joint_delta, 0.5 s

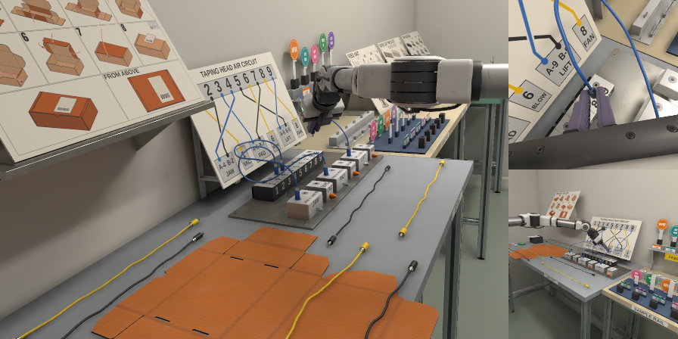R joints -16 93 97 67 90 39 -8, 962 -302 133, 50 -51 -70, -71 -70 1, 11. Torso joints 667. Base. Camera 405 953 458, 50 -81 -30, -86 -50 -9

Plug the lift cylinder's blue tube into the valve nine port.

R529485494451488499529490 B500500500
